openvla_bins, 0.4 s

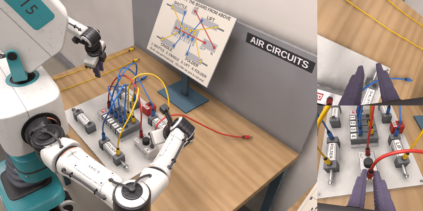R -11 127 1207, -32 21 92, 91 -22 37, 14. L -278 -158 1489, -4 43 90, 29 -86 43, 27. Base. Camera 1000, 0 -77 -64

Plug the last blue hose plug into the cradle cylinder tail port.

120 132 155 146 121 118 0 128 105 159 145 148 180 55 128 128 128
